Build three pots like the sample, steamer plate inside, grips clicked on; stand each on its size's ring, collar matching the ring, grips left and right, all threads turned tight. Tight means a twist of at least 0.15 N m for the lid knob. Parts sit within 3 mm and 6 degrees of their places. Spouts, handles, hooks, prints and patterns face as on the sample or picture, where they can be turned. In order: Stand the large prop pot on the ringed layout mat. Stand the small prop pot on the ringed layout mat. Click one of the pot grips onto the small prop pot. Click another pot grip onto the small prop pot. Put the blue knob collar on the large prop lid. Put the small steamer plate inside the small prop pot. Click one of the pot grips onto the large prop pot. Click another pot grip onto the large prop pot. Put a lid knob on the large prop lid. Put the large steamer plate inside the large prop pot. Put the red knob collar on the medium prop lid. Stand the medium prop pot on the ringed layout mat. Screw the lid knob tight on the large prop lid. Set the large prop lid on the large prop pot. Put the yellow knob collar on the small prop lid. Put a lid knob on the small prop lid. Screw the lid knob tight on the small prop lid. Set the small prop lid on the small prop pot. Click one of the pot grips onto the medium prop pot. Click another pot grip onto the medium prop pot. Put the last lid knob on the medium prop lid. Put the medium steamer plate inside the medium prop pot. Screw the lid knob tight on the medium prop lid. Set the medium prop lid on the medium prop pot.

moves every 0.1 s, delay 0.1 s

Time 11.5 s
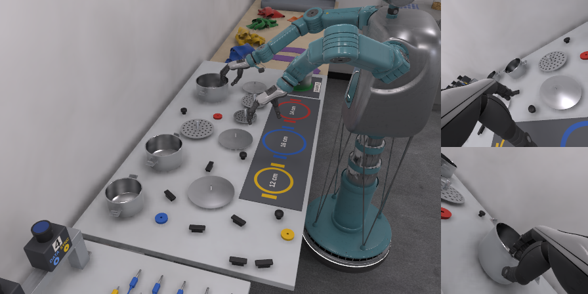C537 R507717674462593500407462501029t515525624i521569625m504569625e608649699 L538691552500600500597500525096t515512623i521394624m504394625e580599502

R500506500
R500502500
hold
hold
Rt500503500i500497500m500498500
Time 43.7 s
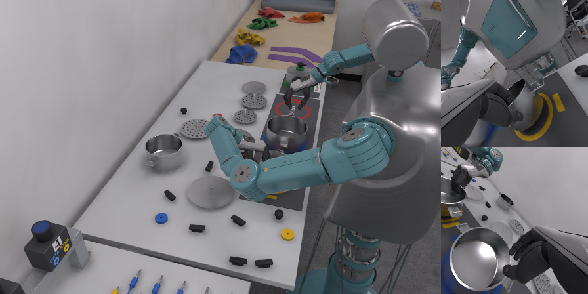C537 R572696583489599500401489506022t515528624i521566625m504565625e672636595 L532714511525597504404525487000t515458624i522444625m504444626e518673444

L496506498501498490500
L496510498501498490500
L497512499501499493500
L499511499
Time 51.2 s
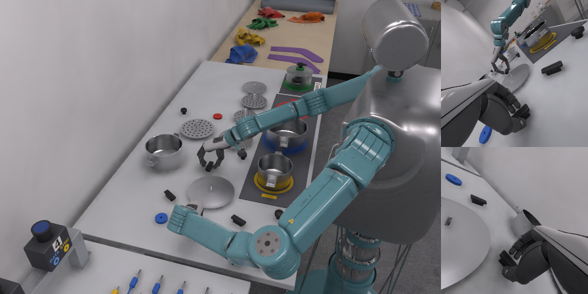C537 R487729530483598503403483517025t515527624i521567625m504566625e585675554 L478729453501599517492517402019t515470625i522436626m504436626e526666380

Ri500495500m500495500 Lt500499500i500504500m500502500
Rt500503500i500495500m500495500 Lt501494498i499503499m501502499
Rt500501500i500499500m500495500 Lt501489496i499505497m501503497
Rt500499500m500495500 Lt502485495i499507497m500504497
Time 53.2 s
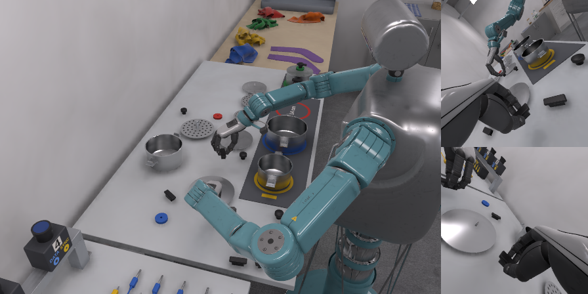C537 R502713531483598496405482475013t515531624i521560625m504559625e596667576 L495716464502599517485517402013t515467624i522439625m504439626e527660375

R551484504499467499500 L544484530500505500500
R552487505499467500500 L544486530500505500500
R552489505499467500500 L545487529500505499500
R552491504500467499500 L545488529500505499500
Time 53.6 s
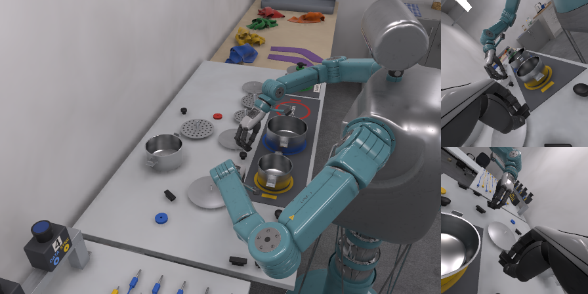C537 R524706533487598489427482434013t515531624i521560625m504559625e609658589 L513709476503599516478516404013t515467624i522439625m504439626e525662378

R550494504500468499500 L544490529501505500500
R544498503499472499500 L541494527501504500500
R536501503499477499500 L535497523500503499500
R524505502500484499500 L524502516500503499500
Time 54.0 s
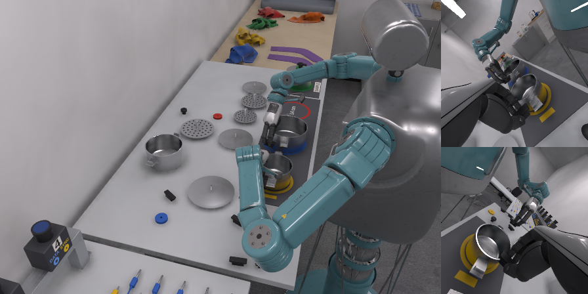C537 R544704534493598484462482409013t515531624i521560625m504559625e619657594 L532705488504599516472517406013t515467624i522439625m504439626e523670387

R513507501500490499500 L514505509
L506504504
L502501501
R500500500
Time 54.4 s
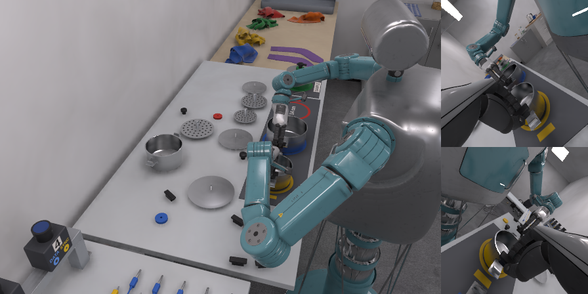C537 R551706535496598483478482404013t515531624i521560625m504559625e621658594 L539706493505599516470517406013t515467624i522439625m504439626e523674393

hold
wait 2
R501506501500498500500 L501506498
R502512502 L502511496
R502516501500498500500 L501515496
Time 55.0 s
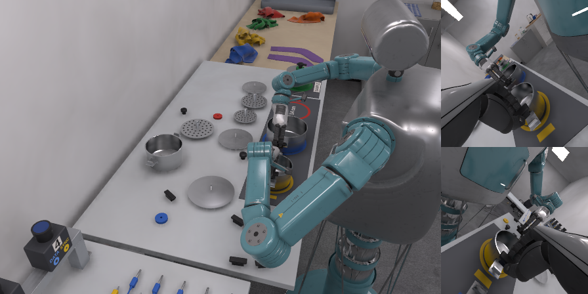C537 R551706535496598483478482404013t515531624i521560625m504559625e620659594 L539707493505599516470517406013t515467624i522439625m504439626e523674392

R501515501 L500515498
R500513500 L500513499
R500510500 L500509500
R500506500 L500505500
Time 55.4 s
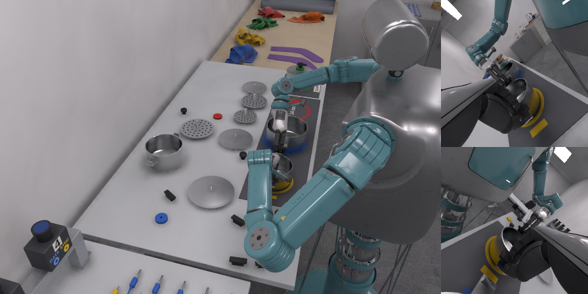C537 R552713535497598483480482404013t515531624i521560625m504559625e621662593 L540713492505598516470517406013t515467624i522439625m504439626e525676391

hold
hold
R500501500t502518494i499489496m501494497 L500502500t500483495i499511496m500507497
R500502500t504531487i499480492m501490495 L500504500t502470487i498520491m501512494
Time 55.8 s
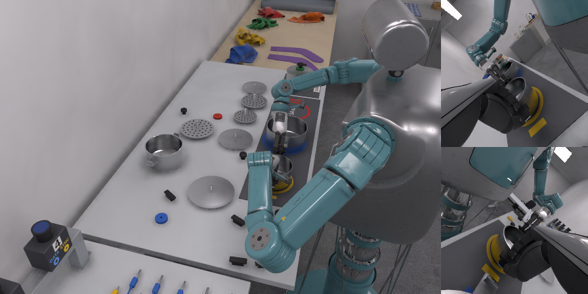C537 R552714535497598483480482404013t515531624i521560625m504559625e621662592 L540714492505599516470517406013t515467624i522439625m504439626e526676391

R500504500t506542477i499472486m501485493 L500507500t505459477i498528486m501516491
R500505500t506542477i499472486 L500509500t506459477m501516492
R500506500i498472486 L500511500
R500507500m500484492 L500514500
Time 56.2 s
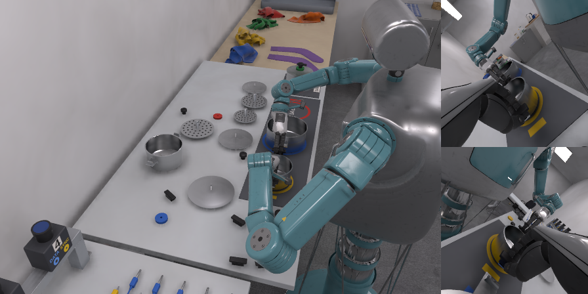C537 R552714535496598483480482404011t515533624i521559625m505559625e621662592 L540715492505598517470518406011t515466624i521440625m505439625e526676390

R500508500i498471486 L500515499t506459477m500515493
R500509500 L500515499
L500515500
hold
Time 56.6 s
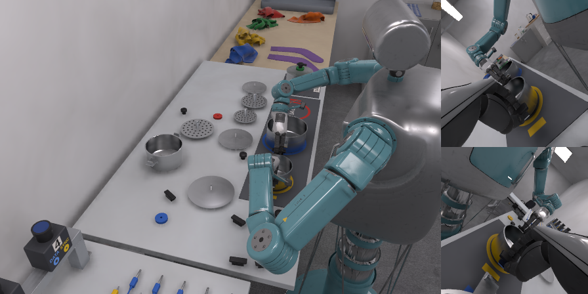C537 R552715535496598483480482404011t516533624i522559625m507559625e621663592 L540715492505598518470518406011t515465623i521439625m505439625e526676390

hold
R500511500 L500512500
R500513500 L500510500
R501515500 L500508500
R501516500 L500507500
R501516500e499502499 L500507500
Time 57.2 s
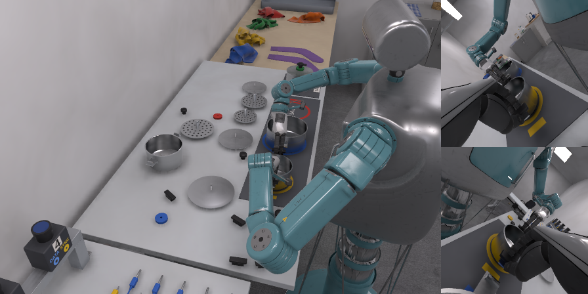C537 R552715535496598483480482404011t516533623i522560625m507559625e621663592 L540715492505598517470518406011t515465623i521439625m505439625e526677391

hold
hold
hold
R501510500 L500506500
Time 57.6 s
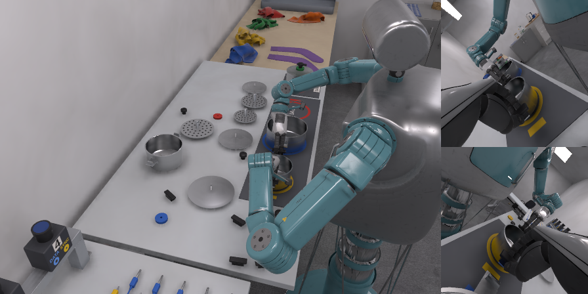C537 R552715535496598483480482404011t516534623i522560626m507560625e620662592 L540715492505598517470518406011t515465623i521439625m505439625e526677391

R501505500 L500505500
R501502500 L500502500
R501499500 L500498500
R501497500 L500496500
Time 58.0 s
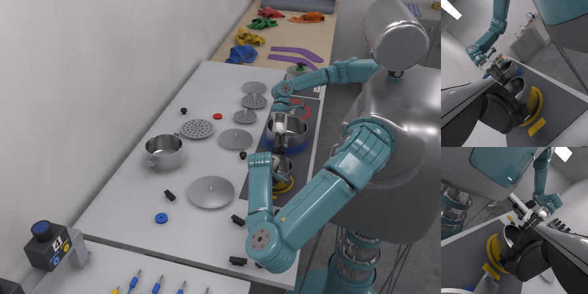C537 R552715535496598483480483404011t516534623i522560626m507560625e620662592 L540715492505599516470517406011t515465623i521439625m505439625e526677391

R500495500 L500495500
L500496499
R500498500
hold
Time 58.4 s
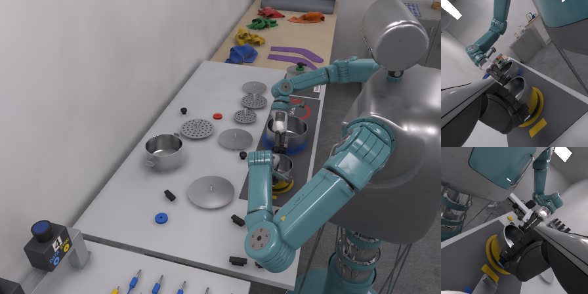C537 R552713535497598483480483404011t516534623i522560626m507560625e620661593 L540713492505599516470517406011t515465623i521439625m505439625e526676391

hold
R500501500 L499501500500501500500
R501503499500501500500 L499502500
R501504499 L499503499500501500500
R501504500 L500503499
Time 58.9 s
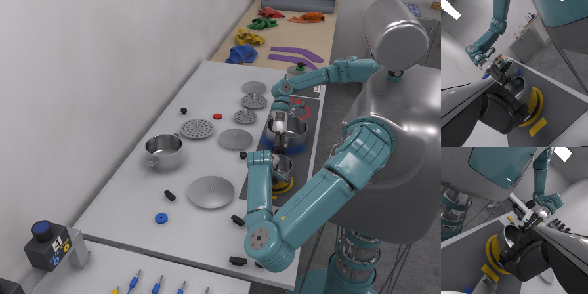C537 R552714535497598483479483404011t516534623i522560626m507560625e621661593 L539714492505599516469517406012t515465624i521439625m505439625e525676391

L500502500
R500501500
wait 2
Rt502522492i498484494m499492497 Lt503478491i499515494m500508496
Rt500501500i500499500m500499500 Lt500499500i500501500m500501500
Rt500499500i500501500m500501500 Lt500501500i500499500m500499500
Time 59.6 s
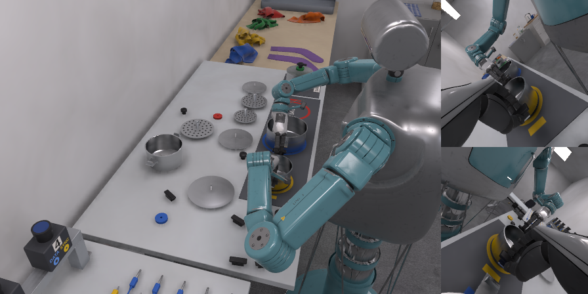C537 R552715535496598483479483404012t516533623i522560626m506560626e621662592 L539715492505599516469517407012t515466624i521439625m505439625e526676391

Rt500499500i501501500m501502500 Lt500501500i500499500m500499500
R500501501t500499499i500502499m500502499 Lt500501499i500498499m500498499
Rt500498499i500502499m500502499 Lt500502500i500498500m500497500
Rt500496500i499504499m499504499 Lt500502500i500497500m500497500
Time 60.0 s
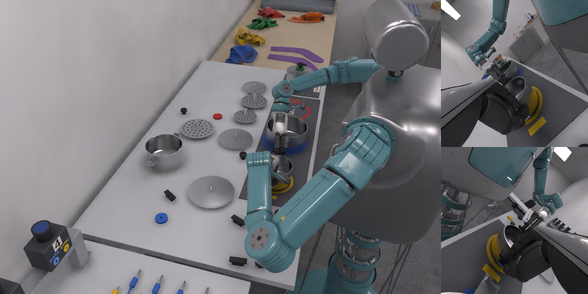C537 R552715535496598483479483404017t516531624i522563626m507563626e621662592 L539715492505599516469517407017t515469624i521436625m504436625e526676391

Rt500498501m498503500 Li500499500m500499500
Ri500501500m498501500 L500500499t500502500
hold
Rt499500500i500499500 L499500499
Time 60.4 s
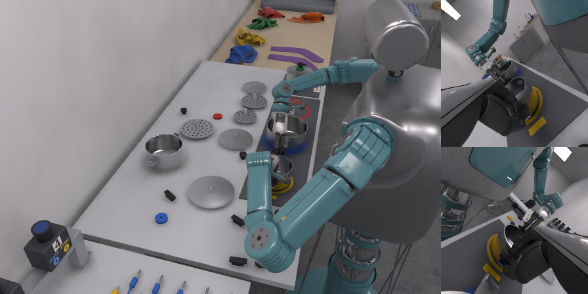C537 R552715535496598483479483404023t516528624i521566625m505566625e621662592 L539715491505599516469517407021t514470624i522435625m504434625e526676391

R500500501
hold
R500500500
hold
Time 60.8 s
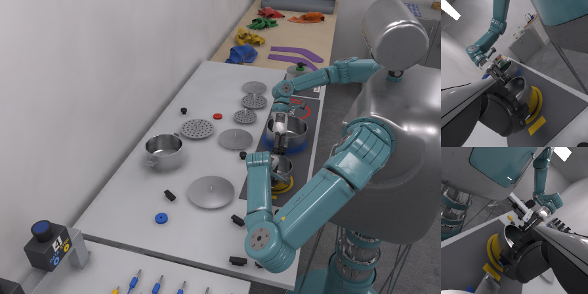C537 R552715535496598483479483404022t515528624i521566625m505565625e621662593 L539715491505599516469517407022t514471624i522435625m504434625e526676390

L500499500
L500495500
L500491500
L500490500
L500493500
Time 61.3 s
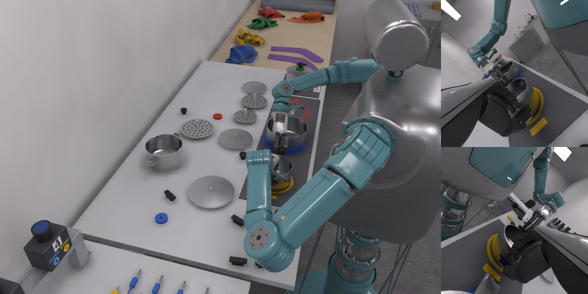C537 R552715535496598483479483404022t515528624i521566625m505565625e621662593 L539712491505599516469517407022t514471624i522435625m504434625e525675390

hold
L500499500
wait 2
Lt501501501i500498501m500501500
Lt501510503i499488503m500509494
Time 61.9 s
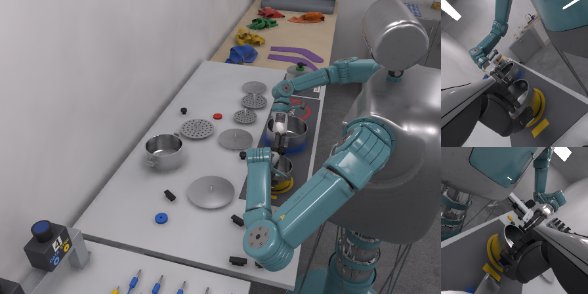C537 R552715535496598483479482404022t515528624i521566625m505565625e621662593 L539711491505599516469517407022t514472624i522434625m504434625e524675391

Lt500524502i496474502m501521476
Lt500533499i495467498m501521459
Lt500530497i495474496m502511463
Lm501500477
